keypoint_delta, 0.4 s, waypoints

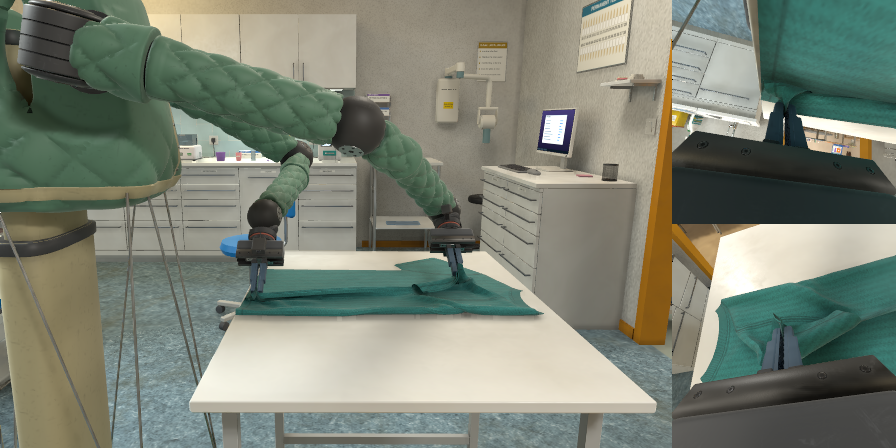R 301 364 1205, 1 58 -81, -100 0 0, 3. L -183 383 1118, 0 68 -73, 100 0 0, 5. Base. Camera 1228, 0 20 98, 100 0 0

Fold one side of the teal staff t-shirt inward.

R499458468494504501503503502 L501481488504501501495501501
